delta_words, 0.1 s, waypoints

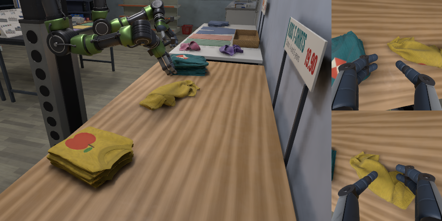R 30 331 1076, 53 83 15, -3 19 -98, 40, tips 0 -29 145, 12 28 147, -12 28 147. L 40 292 1419, 52 80 -30, -47 -3 -88, 39, tips 0 29 146, 12 -28 147, -12 -28 147. Base. Camera 504, 0 45 89, 100 0 0

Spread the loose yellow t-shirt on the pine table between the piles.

R right 0 tipaway 0t500500500i500501500m500501500 L right 0 tipnear 1 open 1t500501500i500499500m500500500 B557541499
